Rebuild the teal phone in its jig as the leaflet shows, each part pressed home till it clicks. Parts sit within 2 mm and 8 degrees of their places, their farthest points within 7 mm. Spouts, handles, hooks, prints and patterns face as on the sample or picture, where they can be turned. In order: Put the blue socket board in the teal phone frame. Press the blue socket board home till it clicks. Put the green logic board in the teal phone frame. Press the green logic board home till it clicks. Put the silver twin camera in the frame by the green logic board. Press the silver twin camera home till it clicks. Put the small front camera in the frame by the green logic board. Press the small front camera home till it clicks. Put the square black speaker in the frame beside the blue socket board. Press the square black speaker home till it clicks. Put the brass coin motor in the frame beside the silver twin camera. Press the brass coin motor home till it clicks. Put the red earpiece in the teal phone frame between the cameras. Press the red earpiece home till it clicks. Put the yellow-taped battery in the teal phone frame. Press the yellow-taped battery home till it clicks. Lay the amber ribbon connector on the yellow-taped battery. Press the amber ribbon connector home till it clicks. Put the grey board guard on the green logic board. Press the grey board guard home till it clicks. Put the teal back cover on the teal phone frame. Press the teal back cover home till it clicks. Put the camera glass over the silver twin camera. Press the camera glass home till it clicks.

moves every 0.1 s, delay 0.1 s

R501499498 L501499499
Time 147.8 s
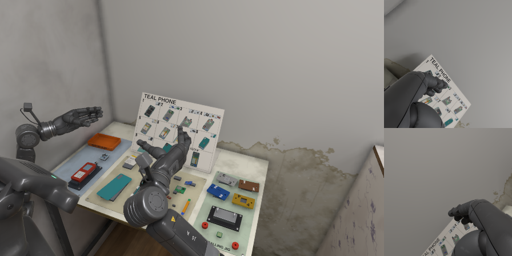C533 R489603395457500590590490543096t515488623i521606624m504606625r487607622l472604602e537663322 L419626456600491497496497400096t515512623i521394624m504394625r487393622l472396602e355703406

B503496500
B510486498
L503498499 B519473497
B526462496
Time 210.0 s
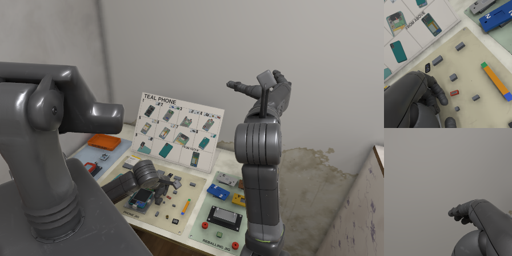C533 R545557391467500594594490533096t515488623i521606624m504606625r487607622l472604602e551637326 L487696421498600494470493405012t517473606i518436607m506457574r490460566l478461560e410676380

L531502457506498498500m500500501r500500501
L524505466505499499500t500499500i500499501m500500501r500500501
L515507478503500499500t500499501i499498501
L507508489i500499500
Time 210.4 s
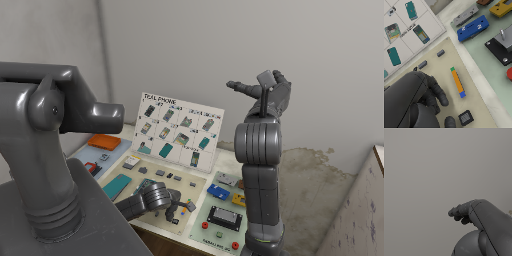C533 R545557391467500594594490533096t515488623i521606624m504606625r487607622l472604602e551637326 L499698405500600502472502404008t517470606i518438607m506457574r490460566l479461560e419680370

L502507497
L500504500500499500500
hold
hold
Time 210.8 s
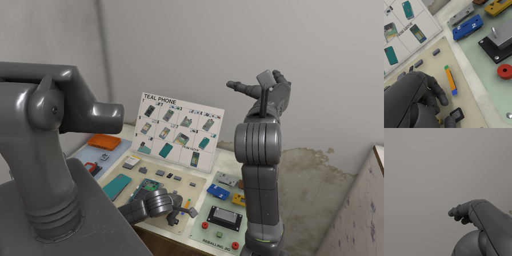C533 R545557391467500594594490533096t515488623i521606624m504606625r487607622l472604602e551637326 L499700404501600502473502404008t517470607i518437608m506457574r490460566l479461560e419681369

hold
L500501499
L500504499
L500508500500501500500
L499511500
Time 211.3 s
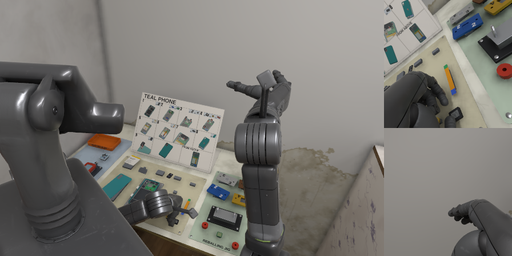C533 R545557391467500594594490533096t515488623i521606624m504606625r487607622l472604602e551637326 L499701404501600502472502404008t517470607i518436608m506457574r490460566l479461560e418681369

L499511500
L500509499
L501505499
L501503499
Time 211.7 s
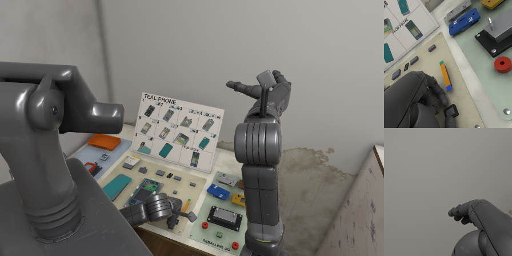C533 R545557391467500594594490533096t515488623i521606624m504606625r487607622l472604602e551637326 L499705404501600502472502404008t517470607i518436608m506457574r490460566l479461560e417680368

hold
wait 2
Lt500495499i500505500
hold
hold
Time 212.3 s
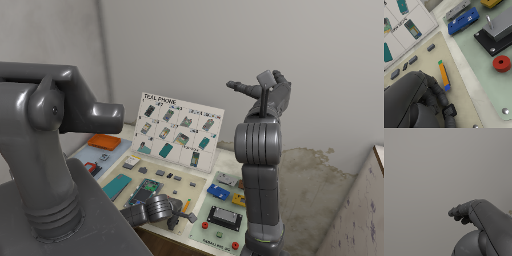C533 R545557391467500594594490533096t515488623i521606624m504606625r487607622l472604602e551637326 L499706404501600502472502404006t517468607i518438608m506457574r490460566l479461560e417680368

Lt500499499i500501499
Lt501497498i501504498m500500498r500500498l500500498
Lm500500497r500500497
Lt501496498m500500497l500500497
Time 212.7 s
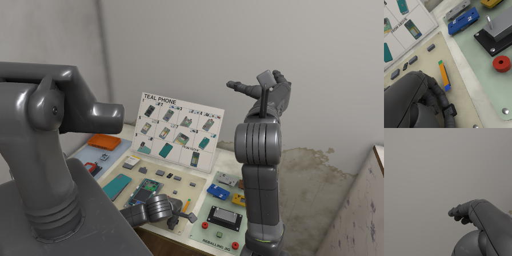C533 R545557391467500594594490533096t515488623i521606624m504606625r487607622l472604602e551637326 L499706404501600502472502404006t518468607i518439608m506457572r490460564l479460558e417680368

Lm500500497r500500497
Lm500500497r500500497l500500498
Lm500500497l500500498
Lm500500497r500500497l500499498
L500499500
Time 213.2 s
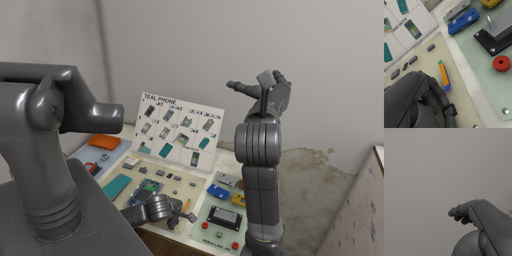C533 R545557391467500594594490533096t515488623i521606624m504606625r487607622l472604602e551637326 L499706404501600502472502404006t518468607i518439608m506457568r490460561l479460555e417680368

L500495500t500496498m500500497r500499498l500499498
L499490500
L495483502e500498508
L488478505499501500500m500499499r499499499l500500499
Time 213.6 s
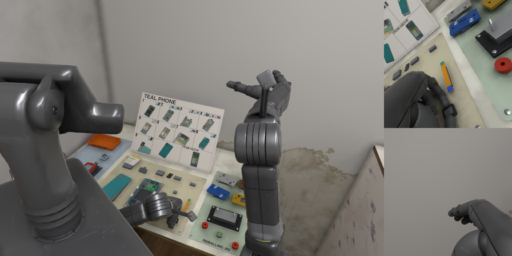C533 R545557391467500594594490533096t515488623i521606624m504606625r487607622l472604602e551637326 L499702405501600502472502404006t518468607i518439608m506457565r490459558l478459553e417680369

L471481513498502501500
L455489519497502501500
L445496524497502501500
L443498524497502501500
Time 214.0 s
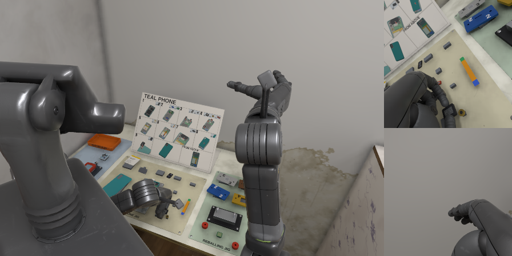C533 R545557391467500594594490533096t515488623i521606624m504606625r487607622l472604602e551637326 L483697411500600498469498405006t518468607i518439608m506456564r490458558l478459552e403676373

L444499524498502501500e441471506
L446499523498502501500
L454501520498502502500
L465502515
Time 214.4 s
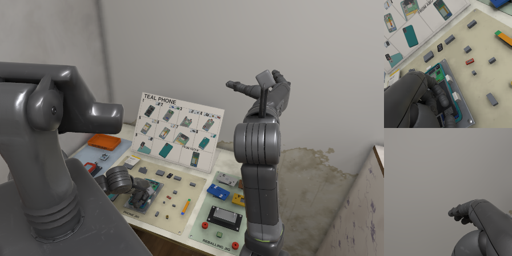C533 R544557391467500594594490533096t515488623i521606624m504606625r487607622l472604602e551637326 L462698421498600495466495406006t518468607i518439608m506456564r490458558l478459552e382664374

L480505509499501501500
L492506503
L499505500
hold
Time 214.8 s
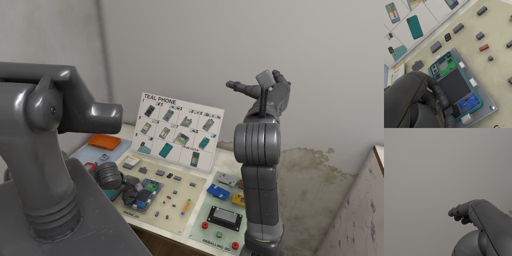C533 R544557391467500594594490533096t515488623i521606624m504606625r487607622l472604602e551637326 L456700423498600494465493406006t518468607i518439608m506456564r490458558l478459552e377661373

hold
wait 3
L502499499
hold
hold
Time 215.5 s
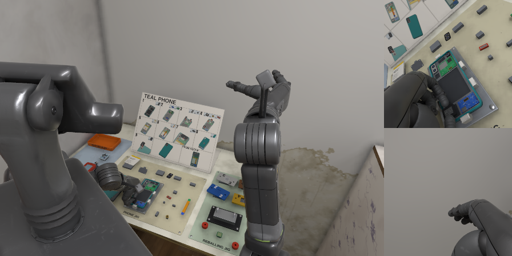C533 R544557391467500594594490533096t515488623i521606624m504606625r487607622l472604602e551637326 L457700423497600494466494406006t518468607i518439608m506456564r490458558l478459552e377661373

hold
L501501499
L501503499
L501503499
L501502500500501500500t500497499
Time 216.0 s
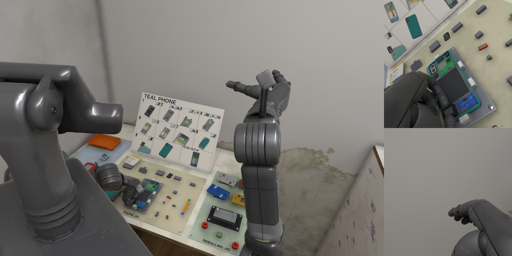C533 R544557391467500594594490533096t515488623i521606624m504606625r487607622l472604602e551637326 L457701423497600494466494406006t518468607i518439608m506456564r490458558l478459552e377661372

Lt500499500i500501500
Lt500501500i500499500
Li500498500
Lt500502500
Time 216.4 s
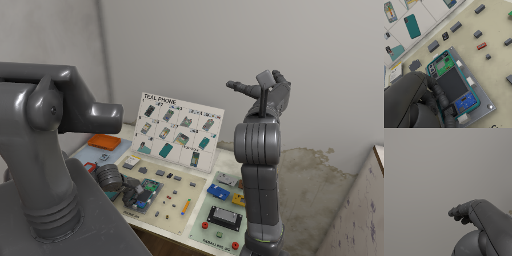C533 R544557391467500594594490533096t515488623i521606624m504606625r487607622l472604602e551637326 L457701423498600494465494407006t517468607i518439608m506456564r490458558l478459552e377661373

Li500498500
Lt500503501i500498500
L501497499t499509500i499492500m500501503r500500502l500500502
L501494499t499515501i498487500m500500506r500501504l500500503
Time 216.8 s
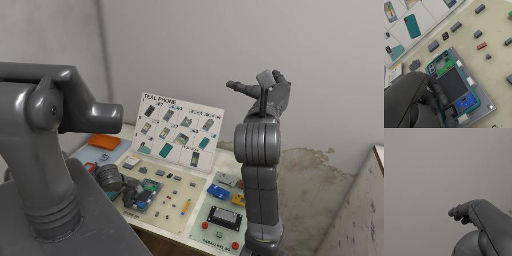C533 R544557391467500594594490533096t515488623i521606624m504606625r487607622l472604602e551637326 L457701423497600494465493407012t517472607i518434608m506456565r490458558l478459553e377661373

L501491500499500500500t497516504i497484505m500501507l500501503
L500488499498500501500t498512506i498487507m500500506l500500503
L500487497497500501500t499506505m500500504r500500502
L499489494496500502500t500502503r500500502l501500502
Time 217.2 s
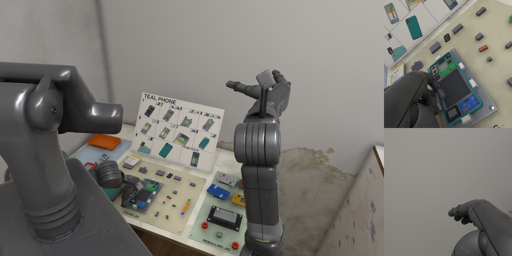C533 R544557391467500594594490533096t515488623i521606624m504606625r487607622l472604602e551637326 L457698423497600492465492407036t515488612i515418614m506457572r490459562l478460556e377661374

L497492490496500502500t500501502m500500502
L495495487496500501500m500500501r500500502
L495498485496500501500r500500502l500500501
L495500486497500501500
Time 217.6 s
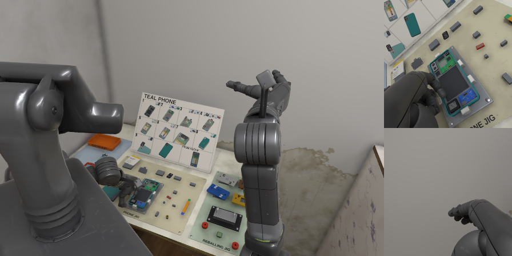C533 R544557391467500594594490533096t515488623i521606624m504606625r487607622l472604602e551637326 L455695418495599486465485407038t515490614i515417615m506457574r490459564l478460558e376660374

L497500490498500501500r500500502l500501501
L498500494498500501500
L500499497
Ll501500501
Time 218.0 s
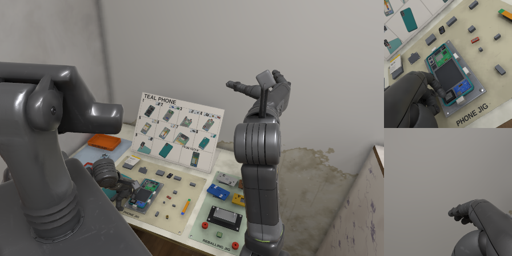C533 R544557391467500594594490533096t515488623i521606624m504606625r487607622l472604602e551637326 L454696415494598484465482408038t515490614i515417615m506457574r490459566l478461559e375659373

hold
hold
L501503499
L501506500
L501508500
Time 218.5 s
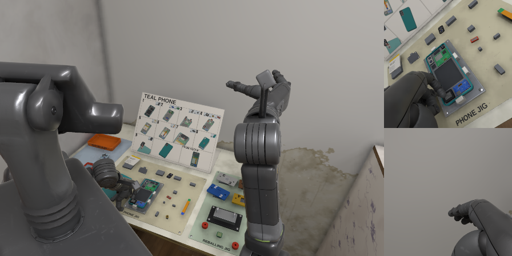C533 R544557391467500594594490533096t515488623i521606624m504606625r487607622l472604602e551637326 L454696415494598484465483408038t515490614i515417615m506457574r490459566l479461560e375659373

L501508500
L500509499
L500510498
L500513497
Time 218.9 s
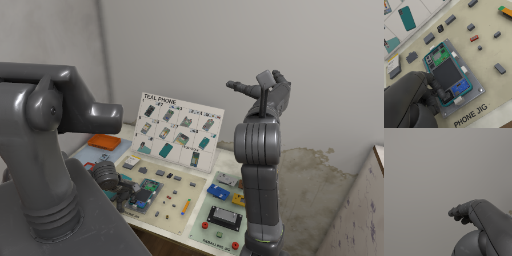C533 R544557391467500594594490533096t515488623i521606624m504606625r487607622l472604602e551637326 L454698416495599485465485408037t515490614i515419613m506457574r490459566l479461560e375660372

L500515497i499497503
L499515496i500495504
L499515496
Li499492506
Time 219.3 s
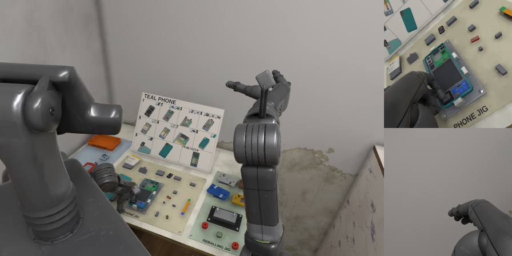C533 R544557391467500594594490533096t515488623i521606624m504606625r487607622l472604602e551637326 L454699416496599487465487407036t515490614i515421611m506457574r490459566l479461560e375660371

Li499491506
Li499489507
Li499488507
Li499486507
L499514494t501494493i501500497
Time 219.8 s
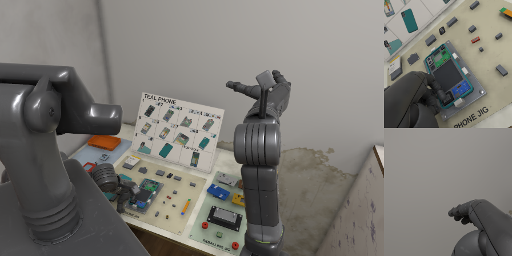C533 R544557390467500594594490533096t515488623i521606624m504606625r487607622l472604602e551637326 L454699416496599488465488407036t515490614i515422613m506457574r490459566l479461560e375660371

L499511495t502488492i502507495
L501504495496500502500t502488493i502509495
L506492495498500501500t501491497i501511499
L518485493501501500500t501491499i501511500
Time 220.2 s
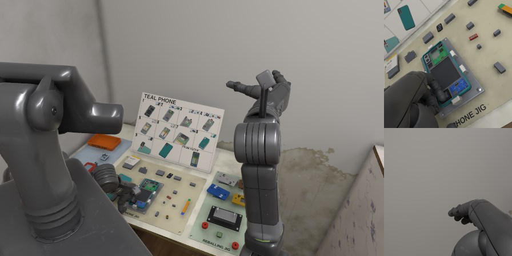C533 R544557392467500594594490533096t515488623i521606624m504606625r487607622l472604602e551637326 L455699415495599486465485407019t517477606i517430608m506457574r490459566l479461560e376661371

L535485491504501499500i501510500
L547492490506501498500t501495500i501505500
L552496490506501498500t500495500i500504500
L552499490506501498500t500499500i501502499
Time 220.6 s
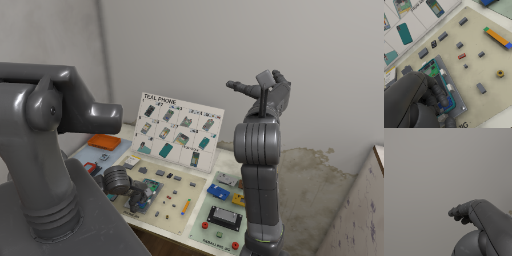C533 R544557391467500595594490533096t515488623i521606624m504606625r487607622l472604602e551637326 L468696412497600492464491407008t518471606i518438608m506457574r490459566l479461560e385667374

L552500489506501498500t500497497i502510496m500500498r500500498l500500498e546520505
L546501490506501497500t501500500i500501500m500500501r500501500l500501500
L537503492505501498500t500498500i500501500m500500501
L524506494504501498500t501491497i501505498m500500498r500500498l500500499
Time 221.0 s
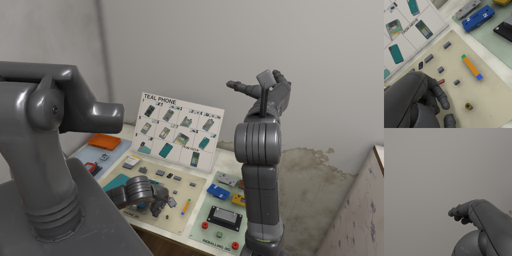C533 R545557391467500594594490533096t515488623i521606624m504606625r487607622l472604602e551637326 L489696409500600500463500407004t518468606i519442607m506457574r490460566l478461559e406676376

L511507497t500499500i500499500m500499500r500499500l501500500
L503505499t500500501i499497501m500500501
L500502499m500500502r500500501
hold
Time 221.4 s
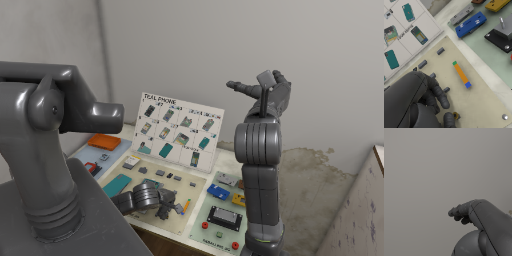C533 R545557391467500594594490533096t515488623i521606624m504606625r487607622l472604602e551637326 L492699408501600502462502407001t518465606i519442607m506456574r490459566l479461559e408677375

hold
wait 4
L499499499
hold
hold
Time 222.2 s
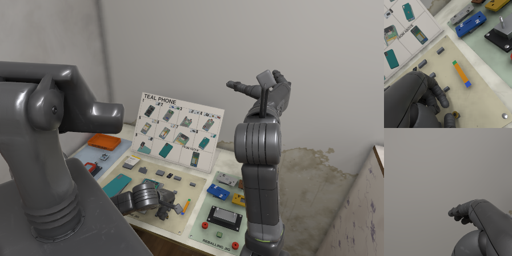C533 R545557391467500594594490533096t515488623i521606624m504606625r487607622l472604602e551637326 L491699408501600502462502407002t518466606i518440607m506456575r490460566l479461559e407677375

hold
L500503500
L500507500
L500510500
L501509499
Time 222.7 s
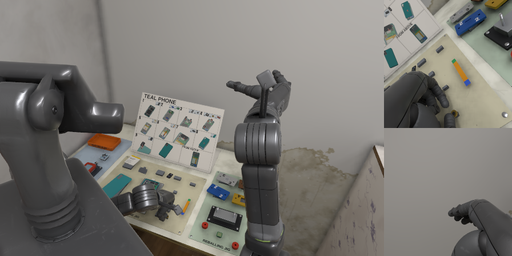C533 R545557391467500594594490533096t515488623i521606624m504606625r487607622l472604602e551637326 L491701408501600502462502407002t518466606i518440607m506456575r490460566l479461559e407677374

L501507499
L501504499
L500502500
hold
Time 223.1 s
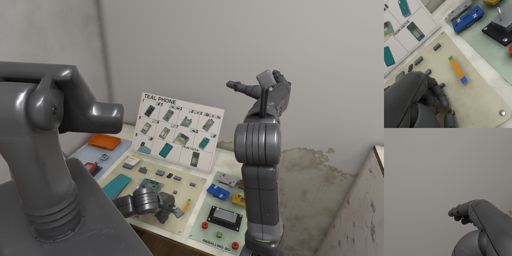C533 R545557391467500594594490533096t515488623i521606624m504606625r487607622l472604602e551637326 L491703408501600502462502407002t518466606i518440607m506456575r490460566l479461559e406677373

hold
Lt499497500i500502501
Lt499495500i500504501
Lt500495500i501505500
Lt501500500i500503500
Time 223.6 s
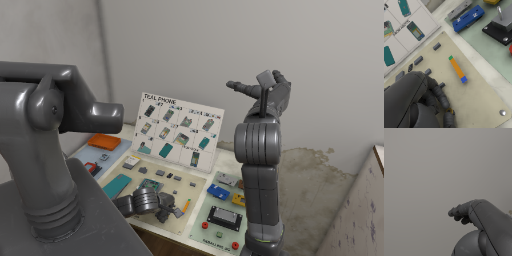C533 R545557391467500594594490533096t515488623i521606624m504606625r487607622l472604602e551637326 L491703408501600502462502407000t517463607i518442609m506456575r490460566l479461559e406677373

Lt501500498i501503498m500500499
Lt501498497i501504497m500500497r500500497l500500498
hold
Lt500495498m500500497r500500497l501500497
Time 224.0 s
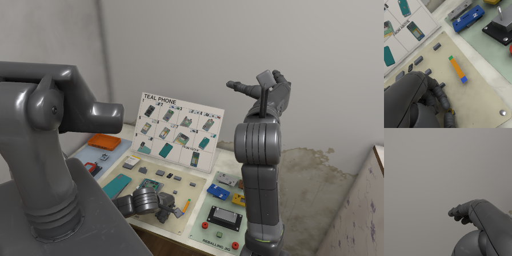C533 R545557391467500594594490533096t515488623i521606624m504606625r487607622l472604602e551637326 L491704408501600502462502407000t518465606i519443608m506456572r490460564l479461558e406677373

Lm500500497r500500497l501499497
Lm500500497r500500497
Lt500496499i500503499m500500497r500500497l500500498
Lt500498499i500502499m500500497r500499498l500499498
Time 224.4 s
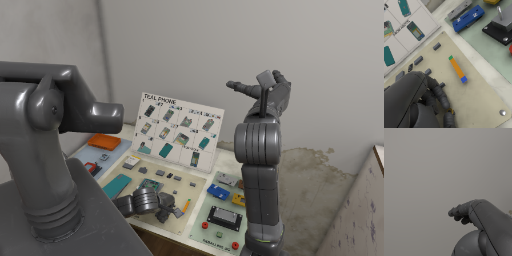C533 R545557391467500594594490533096t515488623i521606624m504606625r487607622l472604602e551637326 L491704408501600502462502407000t518464606i519443608m506456569r490460561l479461555e406677373

L501497499l500499499
L501494499l500499500
L498488503m500500501r500499500
L492483510501499500500
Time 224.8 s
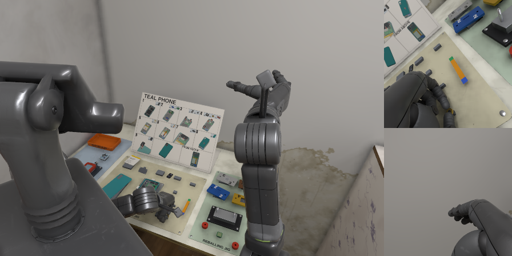C533 R545557391467500594594490533096t515488623i521606624m504606625r487607622l472604602e551637326 L491702408501600502462502407000t517464606i519443608m506456567r490459560l479460554e406677374

L483483521503499499500
L473490532504499499500e471485515
L466496541504499499500e461479516
L464498544504499498500e460476513
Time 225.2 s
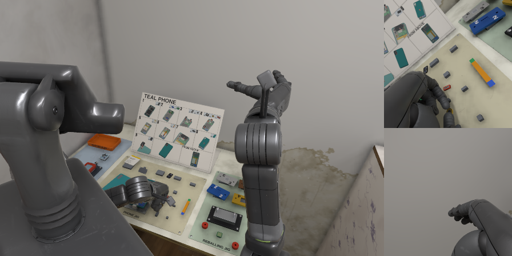C533 R545557391467500594594490533096t515488623i521606624m504606625r487607622l472604602e551637326 L482697420502600506464507407000t517464606i519443608m506456568r490458560l479460554e397671379

L463499545505499498500e461475510
L464499544505499498500e465475507
L468500539505499499500t500497498i500503499e471478505
L474502532504499499500e479482502
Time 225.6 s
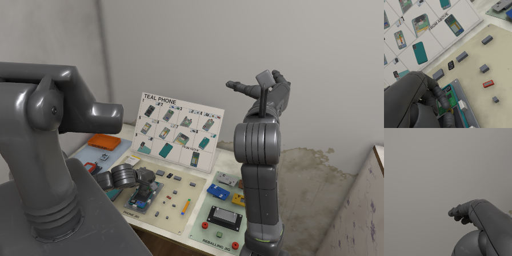C533 R544557391467500594594490533096t515488623i521606624m504606625r487607622l472604602e551637326 L468697438505599512465513407000t517464606i518443608m506456568r490458560l479460554e383662383

L482505521503499499500m500500499e487489500
L492506510t500498499
L498505502
L501503499m500500501
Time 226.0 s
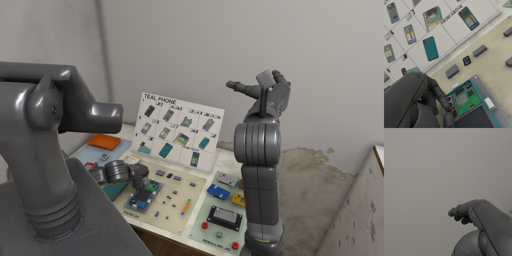C533 R544557391467500594594490533096t515488623i521606624m504606625r487607622l472604602e551637325 L463700444506599515466516407000t517464606i518443608m507456567r490458560l479460554e379659382

hold
hold
hold
L500501500
L500503500
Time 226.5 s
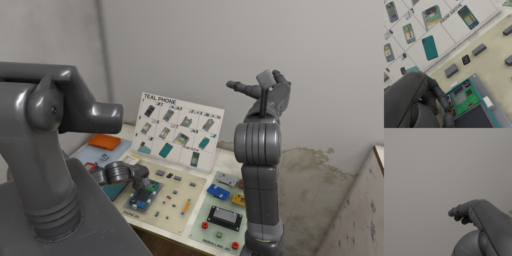C533 R544557391467500594594490533096t515488623i521606624m504606625r487607622l472604602e551637326 L463700444506599515466516407000t517464606i518443608m507456568r490458560l479460554e379659382

L500503499
L501502499i500502499r500500501
Lt500499500i500501500r500500501
Lt500501500i500499500r500500499
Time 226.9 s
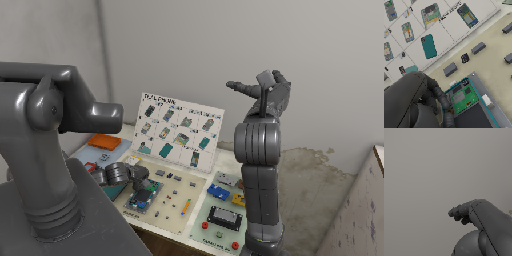C533 R544557391467500594594490533096t515488623i521606624m504606625r487607622l472604602e551637326 L463701444506599515466516407000t517464606i518443608m507456568r490459560l479460554e380660382

Lt500502500i500498500r500500499
hold
Lt500501500
Lt500501500i499497500
L500497499t500507502i498490500m500500502r500500502l500500502
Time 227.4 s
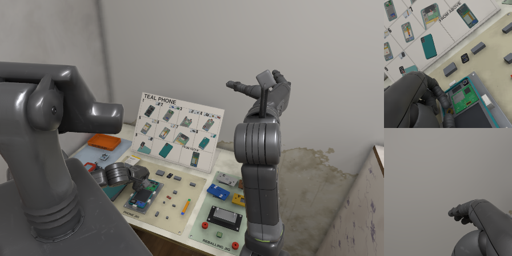C533 R544557391467500594594490533096t515488623i521606624m504606625r487607622l472604602e551637326 L463702444506599515466516407002t517466606i518441608m507456568r490459560l479460554e380660382

L500495500t499512501i497482499
L501492500498500501500t499516502i498482499m500500505
L501490500495500502500t498514505i498484507r500500502l500500502
L501488499492500503500t497512506i499491507m500500504
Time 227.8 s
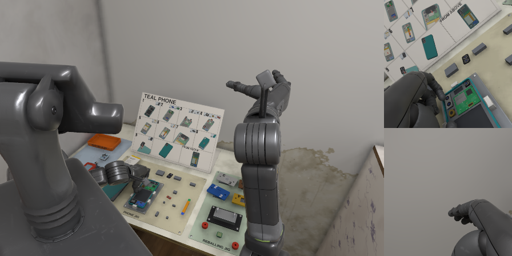C533 R544557391467500594594490533096t515488623i521606624m504606625r487607622l472604602e551637326 L463700444505599513466514407024t516479608i516423607m507457572r490459562l478460556e380659382

L500489498491500504500i499496506r499500502l500500502
L499491495490500504500t500505503r499500502
L498493491490500504500t500502501
L497496488490500503500t501501500r500500502l500501501
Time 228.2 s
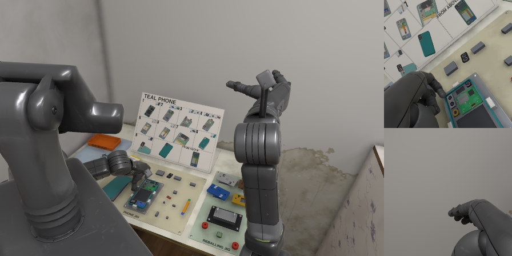C533 R545557391467500594594490533096t515488623i521606624m504606625r487607622l472604602e551637326 L463696442500600501466501406038t515489614i515417615m506457574r490459564l478460558e381657389

L496497488491500503500r500501501
L496499488491500503500
L497499489492500503500r500501501l501501501
L498500492494500502500
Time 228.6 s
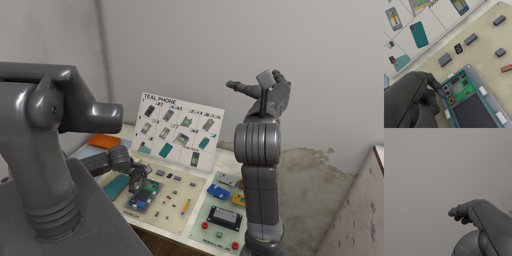C533 R544557391467500594594490533096t515488623i521606624m504606625r487607622l472604602e551637325 L460696437495599487466486407038t515490614i515417615m506457574r490460565l478461559e381655392

L499500495
L500499498499500501500
hold
hold
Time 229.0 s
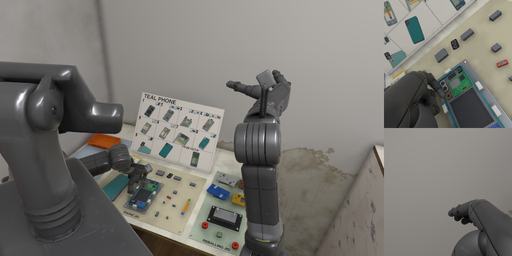C533 R545557391467500594594490533096t515488623i521606624m504606625r487607622l472604602e551637325 L460696436494599484466483407038t515490614i515417615m506457574r490460566l479461560e381655393

hold
L501502499
L501506499
L500508499
L500508499
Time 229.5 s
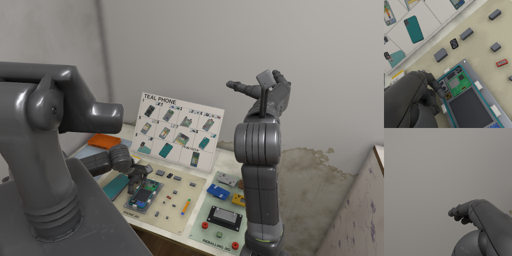C533 R545557391467500594594490533096t515488623i521606624m504606625r487607622l472604602e551637325 L460697436494599484466483407038t515490614i515417615m506457574r490460566l479461560e381655392

L500508499
L500510498i500498501
L500512498
L500514497
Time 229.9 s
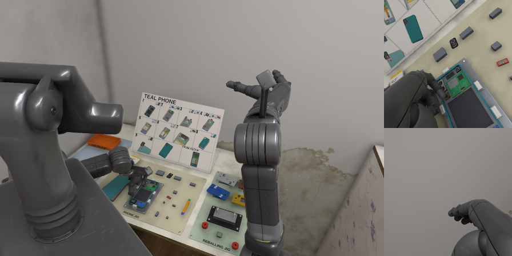C533 R544557391467500594594490533096t515488623i521606624m504606625r487607622l472604602e551637325 L460699436495599486466485407037t515490614i515419613m506457574r490460566l479461560e381656391

L499515496497500501500i500495503
L499515495i500493504
Li500491505
Li500490506
